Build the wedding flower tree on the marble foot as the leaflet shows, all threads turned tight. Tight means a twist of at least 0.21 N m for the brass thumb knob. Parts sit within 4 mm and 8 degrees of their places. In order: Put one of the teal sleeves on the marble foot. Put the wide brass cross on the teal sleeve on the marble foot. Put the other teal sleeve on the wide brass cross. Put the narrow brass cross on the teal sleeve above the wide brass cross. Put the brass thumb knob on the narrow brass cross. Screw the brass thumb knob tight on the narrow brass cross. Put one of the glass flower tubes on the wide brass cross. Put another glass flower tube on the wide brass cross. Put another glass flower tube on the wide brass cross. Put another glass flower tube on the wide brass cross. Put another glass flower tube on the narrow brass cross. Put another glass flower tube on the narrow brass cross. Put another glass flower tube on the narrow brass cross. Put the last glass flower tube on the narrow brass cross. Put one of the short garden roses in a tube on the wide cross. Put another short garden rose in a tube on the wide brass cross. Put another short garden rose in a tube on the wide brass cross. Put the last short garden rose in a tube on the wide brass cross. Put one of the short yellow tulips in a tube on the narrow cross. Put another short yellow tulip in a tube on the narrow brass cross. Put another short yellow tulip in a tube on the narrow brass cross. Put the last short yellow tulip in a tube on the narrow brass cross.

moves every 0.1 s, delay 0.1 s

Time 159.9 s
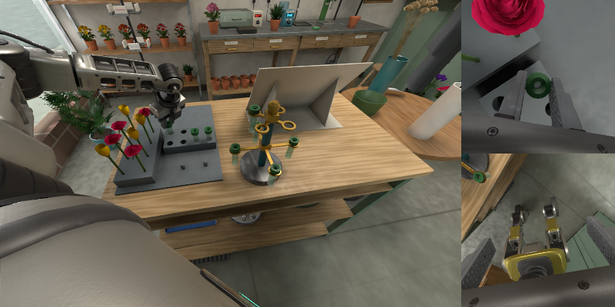C548 R559516283500600500587500450110e600473225 L441594380466591525558500581027e408523321 E530548

L504469500500502500500
L517466501500506500500
L531465502500511500500e511486507
L543468503500516500500
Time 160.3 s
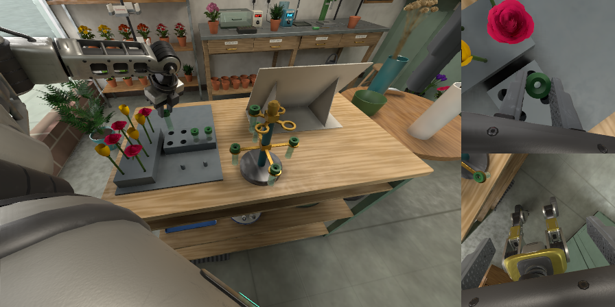C548 R559516283500600500587500450110e600473225 L446580380468591527563499578027e409519321 E530548

L548471503500518500500
L551475503500519500500
L552477504500519500500
L552478503500519500500
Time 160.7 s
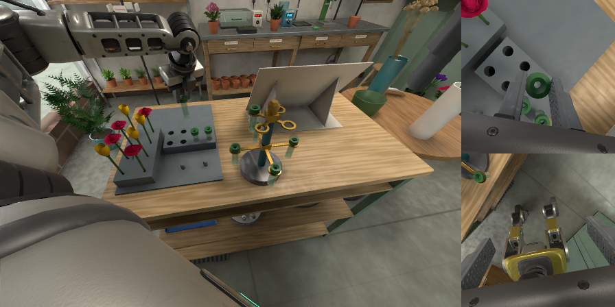C548 R559516283500600500587500450110e600473225 L467568382475591534581500558027e420513327 E530548

L552478503500520500500e530485511
L552478503500520500500e531484509
L552478502500520500500
L552479499500519500500
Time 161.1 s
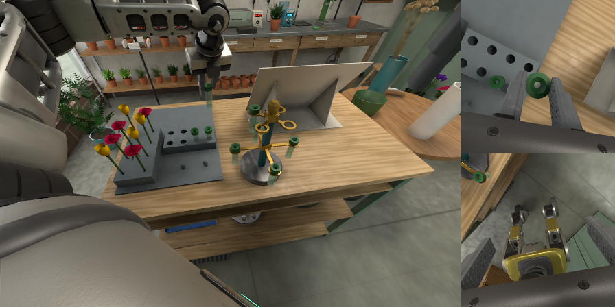C548 R559515283500600500587500450110e600473225 L489559383486591540595501533027e433507331 E530548

L551479496501519499500
L549479491501519499500
L547478485500520500500
L545478477500520500500
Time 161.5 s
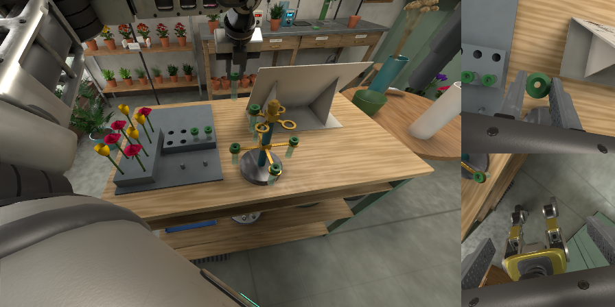C548 R559515283500600500587500450110e600473225 L510549380498590543600500505027e445503333 E530548

L542479471500519500500e520486497
L539480465500518500500
L535482462500517500500
L530488462500515500500
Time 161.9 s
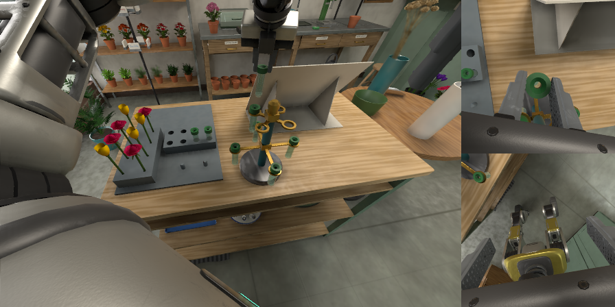C548 R559515283500600500587500450110e600473225 L528540367509590542597501477027e453497331 E530548

L524495467500513500500
L515503478500508500500
L507507490499504499500
L502507497
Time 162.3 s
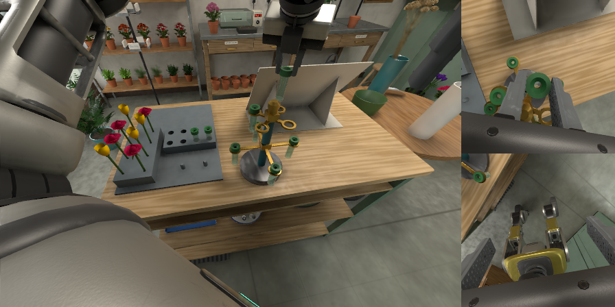C548 R559515283500600500587500450110e600473225 L537539355516590540592501462027e456497331 E530548

hold
hold
hold
L499505500
L499511500
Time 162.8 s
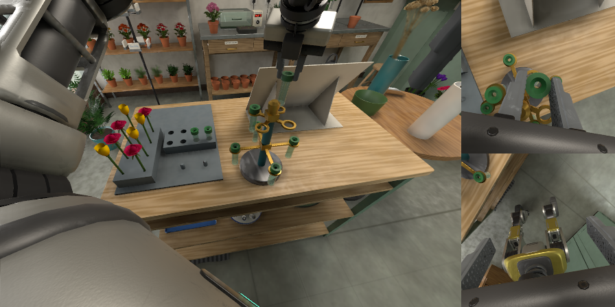C548 R559515283500600500587500450110e600473225 L537540355517590539592500461027e456497331 E530548

L499515500
L500516501
L500522500
L500528500500500501500
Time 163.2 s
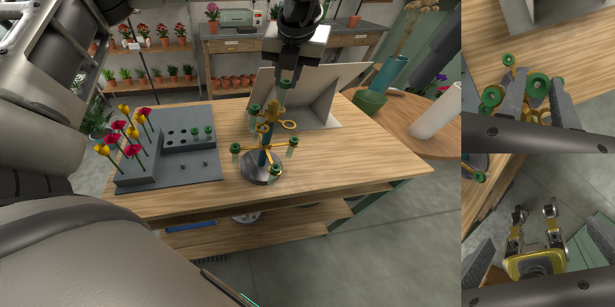C548 R559515283500600500587500450110e600473225 L537547355517591539592500461027e455500333 E530548

L500529500
L500527500
L499520500e500505502
L499512500
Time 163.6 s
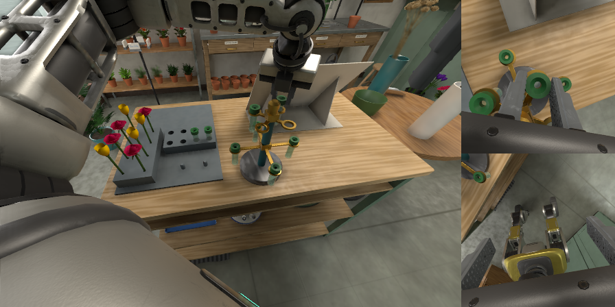C548 R559515283500600500587500450110e600473225 L537559355516591539592501461027e456505334 E530548

L500505500
hold
hold
hold
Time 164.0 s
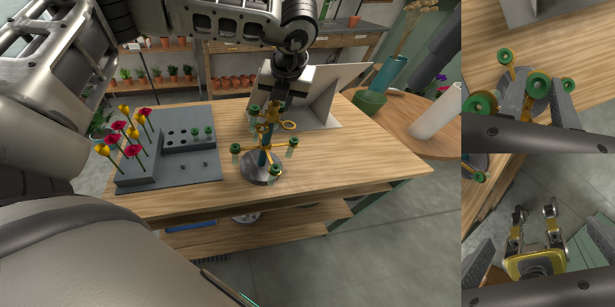C548 R559516283500600500587500450110e600473225 L537561355516591539592501461027e456505334 E530548

L500500500500500500516
hold
hold
hold
L499495498
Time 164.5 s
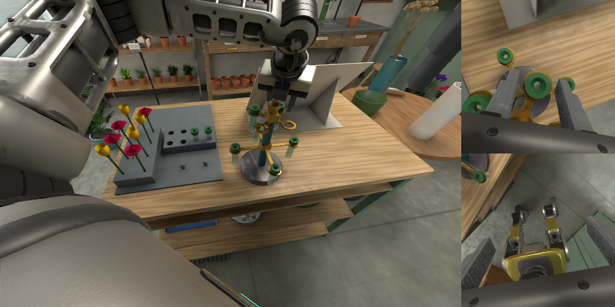C548 R559516283500600500587500450110e600473225 L537561355516591539592501461043e456505334 E530548

L497486494
L493477495500501500500
L488472501499503500500
L482481513498506501500
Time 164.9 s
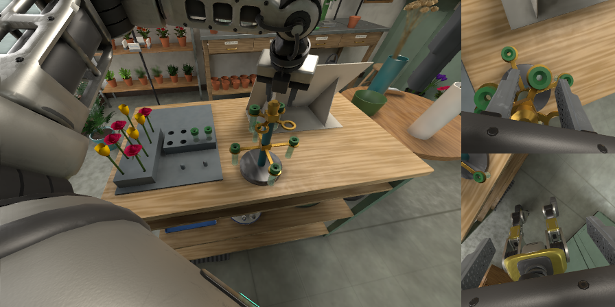C548 R559516283500600500587500450110e600473225 L534553354517591538591500459043e452502333 E530548

L478499528497509501500
L474515535497511502500
L468522532497512502500
L463524524497513502500
